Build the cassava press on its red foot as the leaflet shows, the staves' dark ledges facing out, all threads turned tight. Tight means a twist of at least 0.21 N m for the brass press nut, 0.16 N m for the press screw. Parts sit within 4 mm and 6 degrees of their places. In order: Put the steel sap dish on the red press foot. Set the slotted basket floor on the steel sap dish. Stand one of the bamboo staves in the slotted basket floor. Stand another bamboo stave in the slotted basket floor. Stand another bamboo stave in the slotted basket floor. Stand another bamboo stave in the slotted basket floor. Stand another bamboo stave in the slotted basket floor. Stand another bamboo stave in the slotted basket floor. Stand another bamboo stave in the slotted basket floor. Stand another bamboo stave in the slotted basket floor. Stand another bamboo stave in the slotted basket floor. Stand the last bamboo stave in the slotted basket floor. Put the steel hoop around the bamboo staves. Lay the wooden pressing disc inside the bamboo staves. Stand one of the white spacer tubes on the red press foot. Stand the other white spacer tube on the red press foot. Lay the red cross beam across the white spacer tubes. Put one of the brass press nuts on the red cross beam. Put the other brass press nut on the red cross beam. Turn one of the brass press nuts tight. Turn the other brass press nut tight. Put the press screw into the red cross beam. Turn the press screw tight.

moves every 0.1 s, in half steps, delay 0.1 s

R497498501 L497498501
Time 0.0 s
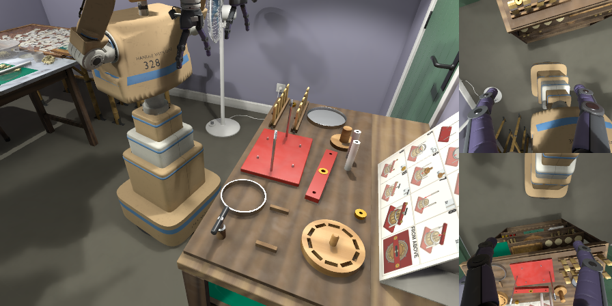C538 R472578475500600500557500582126t500426646i500574647e415518484 L509572538500600500443500418126t500575646i500426647e478513586

B501498501
B505494502
B511488504
B516481507
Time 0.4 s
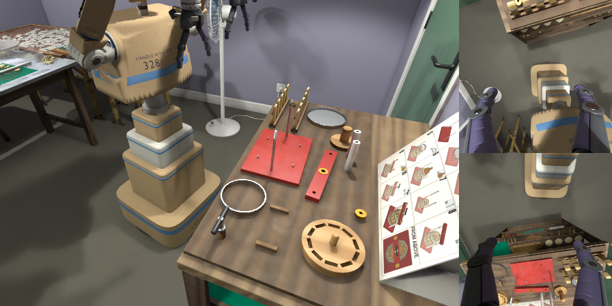C538 R472578474500600500557500582126t500426646i500574647e415518483 L509572537500600500443500418126t500575646i500426647e478513585

B521475509
B526470510
B530464512
B533460514
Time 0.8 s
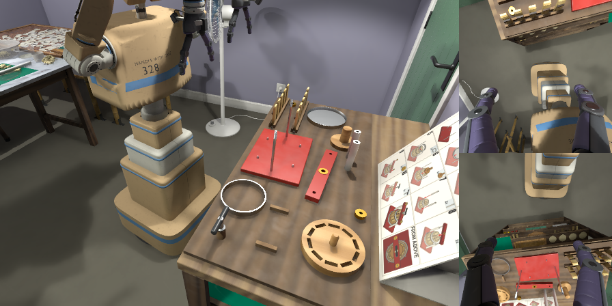C538 R476578459500600500554500584126t500426646i500574647e419518469 L511572524500600500446500416126t500575646i500426647e478513572

B538456516
B541453517
B542451518
B544449518
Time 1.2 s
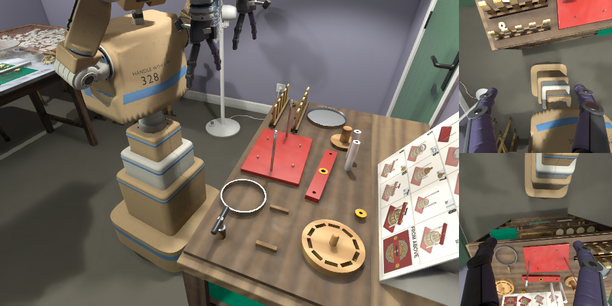C538 R484578437500600500550500586126t500426646i500574647e425518445 L516572503500600500450500413126t500575646i500426647e480513551

B546447518
B545447519
B545447519
B544449518
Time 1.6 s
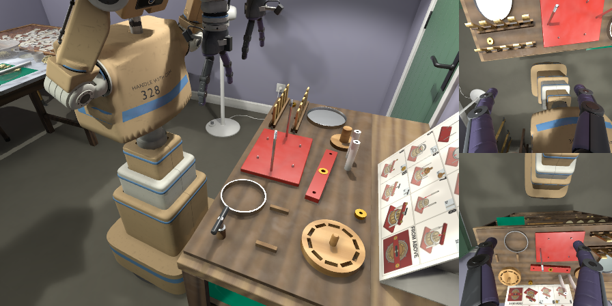C538 R494578411500600500545500589126t500426646i500574647e435518416 L522572479500600500455500411126t500575646i500426647e484513525

B542451517
B541453517
B537457516
B533461514
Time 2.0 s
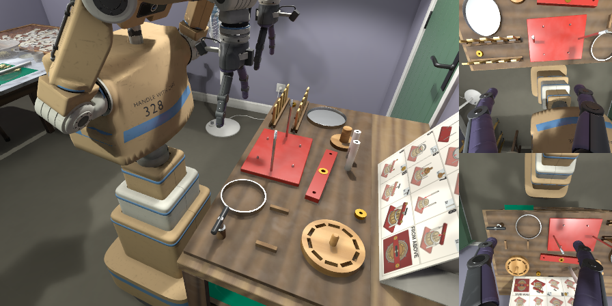C538 R504578388500600500540500591126t500426646i500574647e446518389 L529572457500600500460500408126t500575646i500426647e488513501

B530465512
B525471510
B520476508
B515482506
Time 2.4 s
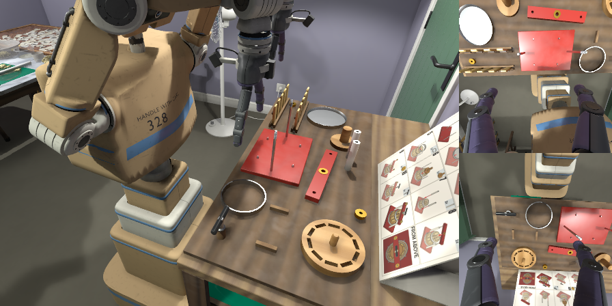C538 R512578372500600500537500593126t500426646i500574647e454518370 L534572442500600500463500407126t500575646i500426647e493513484

B510489504
B504495502
hold
hold
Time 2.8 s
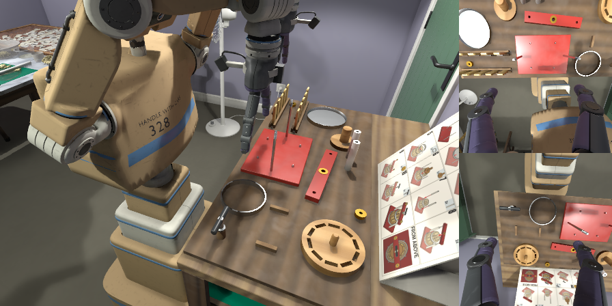C538 R515578368500600500536500593126t500426646i500574647e457518364 L536572438500600500464500407126t500575646i500426647e494513478

hold
hold
hold
hold
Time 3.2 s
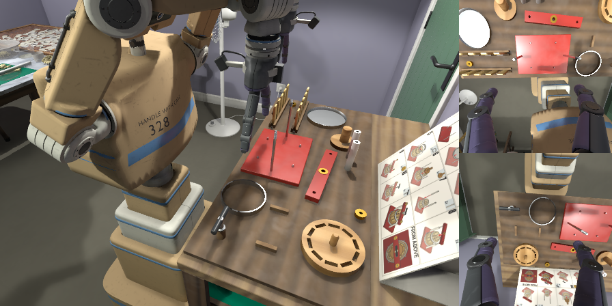C538 R515578368500600500536500593126t500426646i500574647e457518364 L536572438500600500464500407126t500575646i500426647e494513477

hold
Lt500501500i500499500
Lt500507496i500493496
Lt500516490i500483491
Lt500524483i500476485
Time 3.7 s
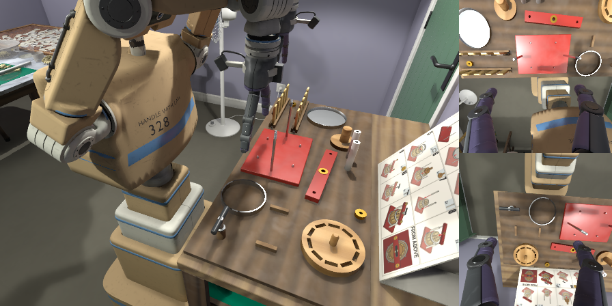C538 R515578368500600500536500593126t500426646i500574647e457518364 L536572438500600500464500407126t500576645i500425646e494513478

Lt500521484i500478485
hold
Li500493494
Lt500501498
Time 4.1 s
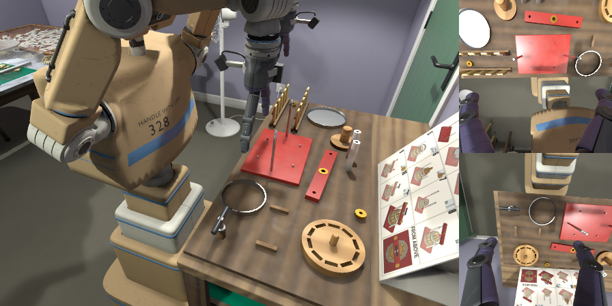C538 R515578368500600500536500593126t500426646i500574647e457518364 L536572438500600500464500407126t500601628i500401631e494513478

hold
hold
R499502497500494500500
R503506493498486499500
R508514486494476498500
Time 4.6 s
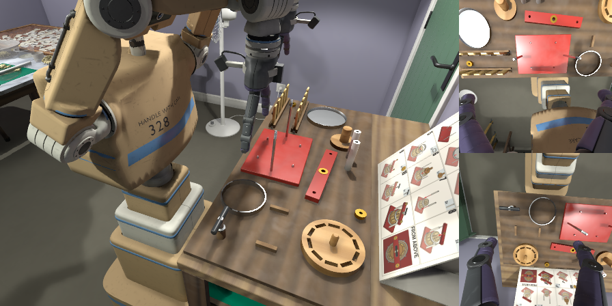C538 R515578368500600500534500594126t500426646i500574647e457518364 L536572438500600500464500407126t500601626i500398629e494513478

R513520479493464497500e515512485
R520526473493452497500e521516481
R524532469491442496500e520516478
R526536468488432497500e520518473
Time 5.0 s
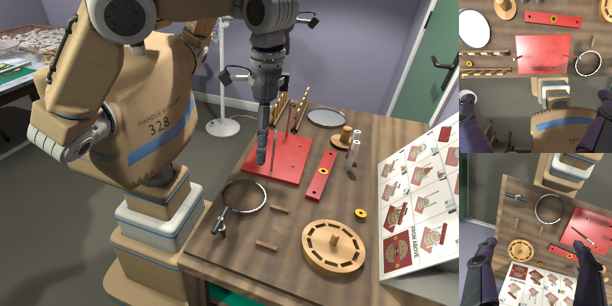C538 R518583364502600495508504600126t500426646i500574647e460520360 L536572438500600500464500407126t500601626i500398629e494513478

R532540465484424496500e523520471
R538544466483416495500e523524466
R542548466481410494500e523528464
R544548466478406495500e522530462
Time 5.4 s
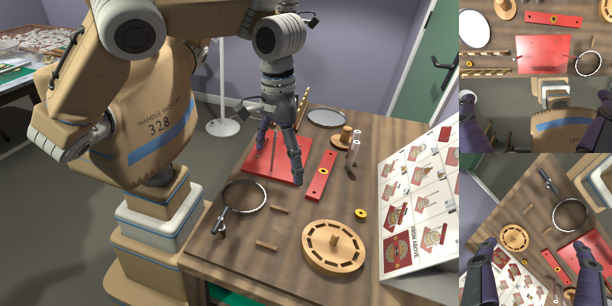C538 R526592356509599488453515587126t500426646i500574647e464524354 L536572438500600500464500407126t500601626i500398629e494513478

R543548470476406495500e522530462
R546548471474404496500e521536459
R547546474470404494500e523540460
R546542478468406493500e519538460
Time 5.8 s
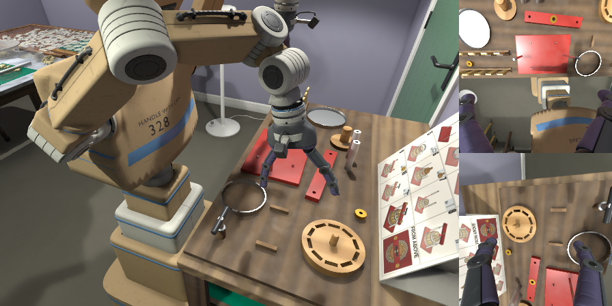C538 R537603349522596482409527531126t500426646i500574647e468531346 L536572438500600500464500407126t500601626i500398629e494513478

R543536481466412494500e515538463
R540532482464418494500e514540465
R537530485462424493500e513542464
R533526488462432493500e509538467
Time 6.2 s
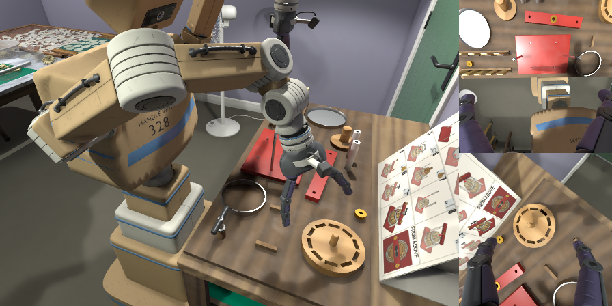C538 R548612344538590479412528461126t500426646i500574647e472539337 L536572438500600500464500407126t500601626i500398629e494513478

R527518487466440494500e506534470
R522516488467448495500e504532474
R519512491470458494500e505530478
R514506493474466496500e503526482
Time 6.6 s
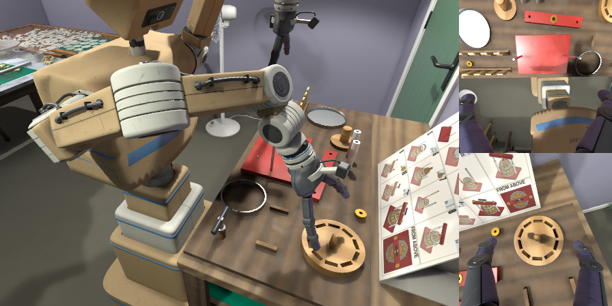C538 R555618341552582477442514420126t500426646i500574647e473546331 L536572438500600500464500407126t500601626i500398629e494513478

R509504495480474496500e503518488
R506504496486482497500e501512492
R503500497492490499500
hold
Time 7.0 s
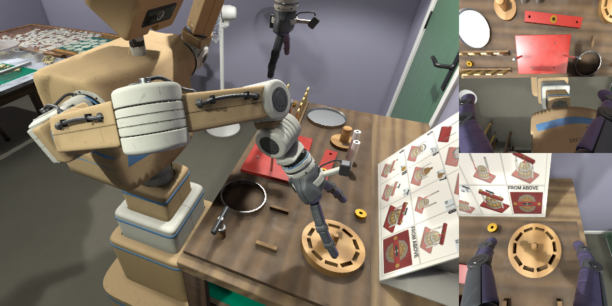C538 R558619339559577476460502408126t500426646i500574647e473549328 L536572438500600500464500407126t500601626i500398629e494513478

R497496501498500499500
hold
hold
hold
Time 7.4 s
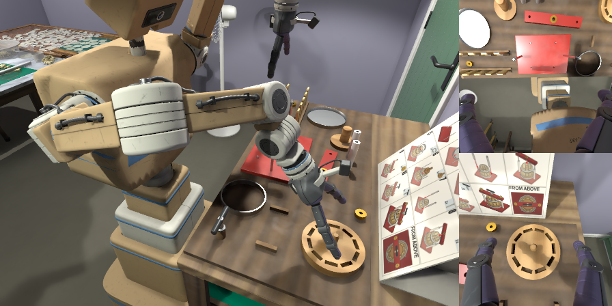C538 R558619339559577475462500408126t500426646i500574647e473549328 L536572438500600500464500407126t500601626i500398629e494513478

hold
hold
R497494503
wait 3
R497498501t500505500i500495500 L513512512499500497500t500498501i500503502
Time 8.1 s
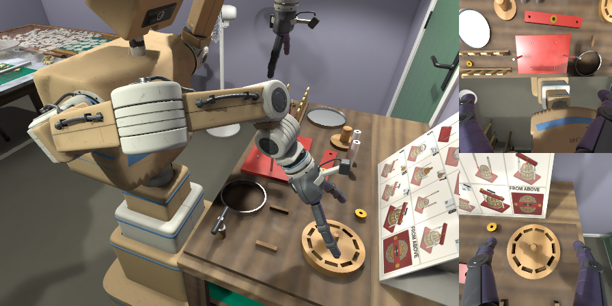C538 R558619339559577475462500408126t500426646i500574647e473549328 L536572438500600500464500407126t500601626i500398629e494513478

L529526525498498495500t500494504i500509507e530506536
R499500502t500505500 L547544543497496492500t500497503i500506504e545512558
R499500502t500504500i500496500 L563560556496496490500t500490507i500516510e558522569
R499502502i500496500 L571566559496494490500t500498502i500502501
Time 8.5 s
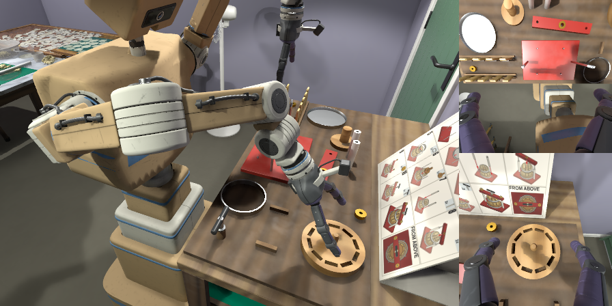C538 R558619339559577475462500408121t500431646i500569647e473549328 L544580445504600499466500406126t500597630i500405634e500514486

R497502501t500503500i500496500 L573566560496494488500t500493505i500509505
R496500500t500503500i500496500 L573566560495496485500t500503499i500494496e554544559
R496500500i500496500 L572568562495494485500t500501500i500496497e554550557
R497502501t500503500i500496500 L574568563496494488500e549552550
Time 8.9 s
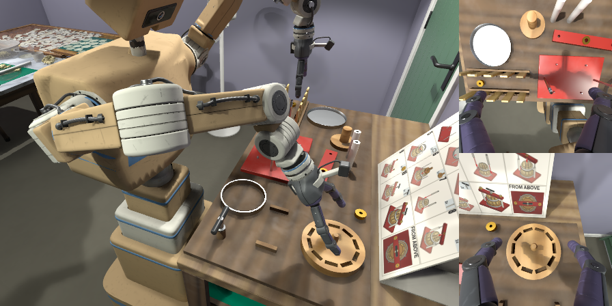C538 R558620339559577475462500408112t500435646i500563647e474550328 L561596458512599496470500405126t500593633i500410637e512522500

Rt500508500i500496500 L574566561496496488500t500499501i500499499e545556544
R496502498t500503500i500496500 L575566559497496486500e545564544
R496502498t500507500i500496500 L574568561497494486500t500501500i500499499e542568541
R497502501t500501500i500496500 L571566559497494486500t500496502i500506503e535568536
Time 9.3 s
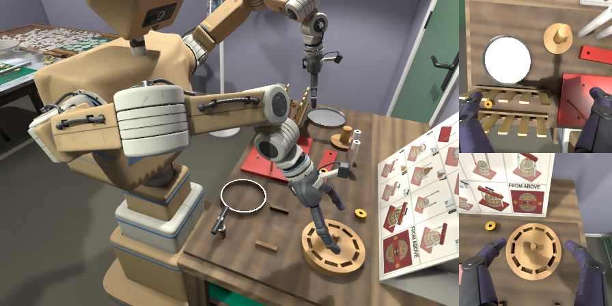C538 R558621339559577475462500408101t500441646i500559647e474550328 L578611471520598493473499404126t500593634i500407635e522534511

R496502500t500507500i500496500 L569568559498494484500t500499500i500499499e531572534
R496500498t500501500i500496500 L568574556498494484500t500494504i500507504e531578530
R498502499t500502500i500496500 L560574549497494486500t500501500i500499499e523568523
R498502499t500501500 L536562532e516552513
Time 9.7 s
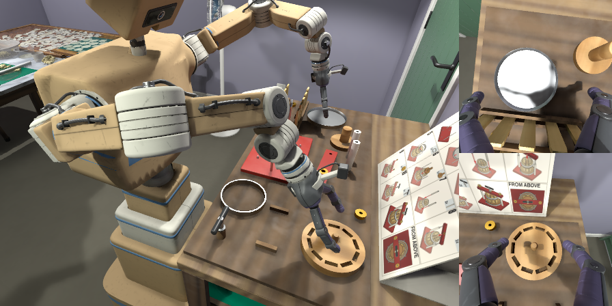C538 R558622339559577475462500408092t500446647i500554647e474551328 L593627483530595492477499403126t500590635i500410636e528549519

R496502498t500502500 L512540513500500494500
R494508498t500502500i500494500 L501518503
R496516498t500512500i500480499
R498510499t500503500i500494500
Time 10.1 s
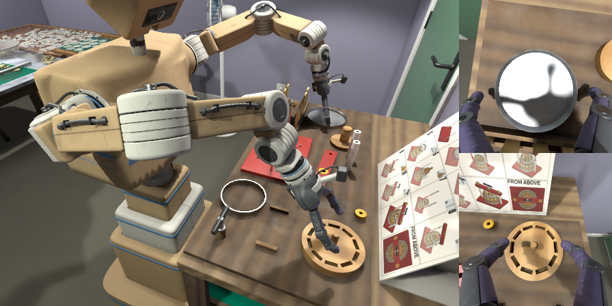C538 R558624339559577475462500408086t500447647i500550647e474551327 L597636486533594493478500402126t500592635i500409635e530557522

Rt500499500i500505500
hold
L496496498
hold
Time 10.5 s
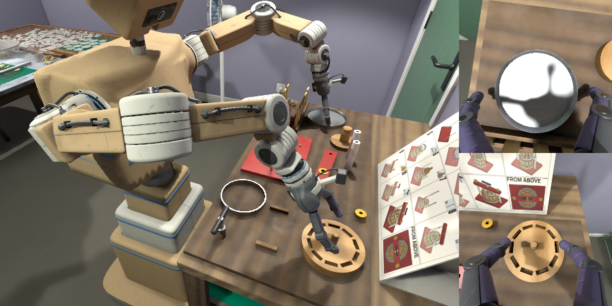C538 R558625339559577475462500408085t500449647i500550647e475552327 L597636486533594493478500402126t500592635i500408635e530557522

hold
R496498498 L496496498
R497498497 L494494498
L494492498
hold
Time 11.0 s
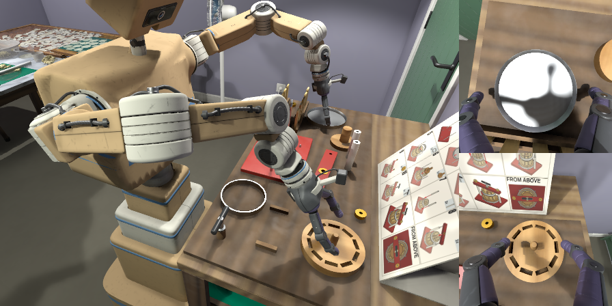C538 R558625339559577475462500408087t500448647i500552647e475552327 L597635486533594493478500402126t500592635i500408635e530557522

R496498498
hold
L496502498
L498512499500498500500
L501520498
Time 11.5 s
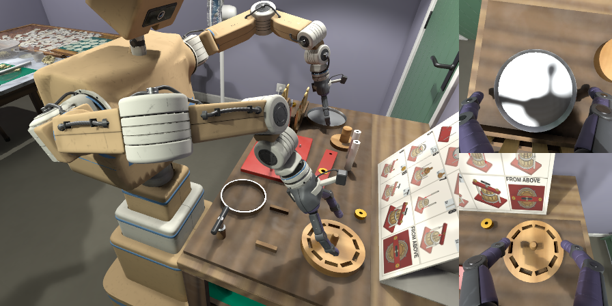C538 R558625339559577475462500408087t500448647i500552647e474553327 L597636486533594493478500402126t500592635i500408635e530557522

L499518497
L498512499t500491506i500508506
Lt500488509i500512509
Lt500488508
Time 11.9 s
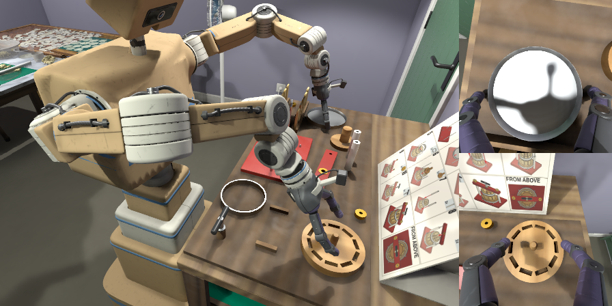C538 R558625339559577475462500408087t500448647i500552647e474553327 L597640486533594493479500402126t500588637i500411637e531559522

L496496500t500499500i500502501
Lt500493503i500513505
Lt500484506i500527509
Lt500477508i500536510
